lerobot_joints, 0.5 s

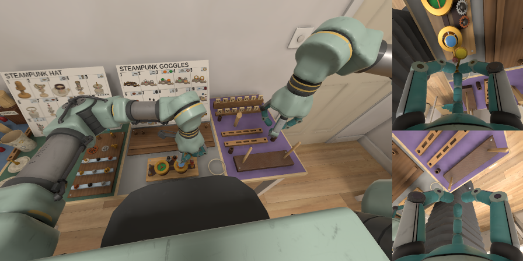R joints 109 65 -92 133 -114 117 7, 344 -291 1035, 0 0 -100, -93 -38 0, 17, tips 0 -17 132, 14 8 133, -14 9 133. L joints 77 10 -84 117 -142 122 77, 355 -28 906, 0 0 -100, 97 24 0, 7, tips 0 11 132, 11 -6 132, -10 -5 132. Torso joints 360. Base. Head -8 52. Camera 100 -13 1387, 61 -8 -79, -14 -99 0
{"right_j1.pos": 108.6, "right_j2.pos": 65.3, "right_j3.pos": -92.3, "right_j4.pos": 133.3, "right_j5.pos": -113.7, "right_j6.pos": 116.9, "right_j7.pos": 7.1, "right_grip.pos": 12, "right_thumb_x.pos": 0.0, "right_thumb_y.pos": -16.6, "right_thumb_z.pos": 132.1, "right_index_x.pos": 14.5, "right_index_y.pos": 8.0, "right_index_z.pos": 132.7, "right_middle_x.pos": -14.4, "right_middle_y.pos": 8.5, "right_middle_z.pos": 133.0, "left_j1.pos": 77.4, "left_j2.pos": 9.6, "left_j3.pos": -84.3, "left_j4.pos": 116.8, "left_j5.pos": -142.1, "left_j6.pos": 122.0, "left_j7.pos": 77.3, "left_grip.pos": 5, "left_thumb_x.pos": 0.0, "left_thumb_y.pos": 10.8, "left_thumb_z.pos": 131.5, "left_index_x.pos": 10.8, "left_index_y.pos": -6.4, "left_index_z.pos": 131.8, "left_middle_x.pos": -10.4, "left_middle_y.pos": -5.3, "left_middle_z.pos": 131.9, "t1.pos": 359.5, "forward.pos": 0.0, "left.pos": 0.0, "turn_left.pos": 0.0, "pan.pos": -8.0, "tilt.pos": 52.0}

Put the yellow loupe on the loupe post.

{"right_j1.pos": 108.6, "right_j2.pos": 65.3, "right_j3.pos": -92.3, "right_j4.pos": 133.3, "right_j5.pos": -113.7, "right_j6.pos": 116.9, "right_j7.pos": 7.1, "right_grip.pos": 12, "right_thumb_x.pos": 0.0, "right_thumb_y.pos": -16.2, "right_thumb_z.pos": 132.3, "right_index_x.pos": 14.6, "right_index_y.pos": 8.0, "right_index_z.pos": 132.8, "right_middle_x.pos": -14.3, "right_middle_y.pos": 8.5, "right_middle_z.pos": 133.0, "left_j1.pos": 76.6, "left_j2.pos": 8.9, "left_j3.pos": -84.8, "left_j4.pos": 117.3, "left_j5.pos": -142.9, "left_j6.pos": 122.5, "left_j7.pos": 79.6, "left_grip.pos": 0, "left_thumb_x.pos": 0.0, "left_thumb_y.pos": 4.8, "left_thumb_z.pos": 127.8, "left_index_x.pos": 1.1, "left_index_y.pos": -0.4, "left_index_z.pos": 124.4, "left_middle_x.pos": -1.0, "left_middle_y.pos": -0.4, "left_middle_z.pos": 124.7, "t1.pos": 359.5, "forward.pos": 0.0, "left.pos": 0.1, "turn_left.pos": 0.0, "pan.pos": -8.0, "tilt.pos": 52.0}
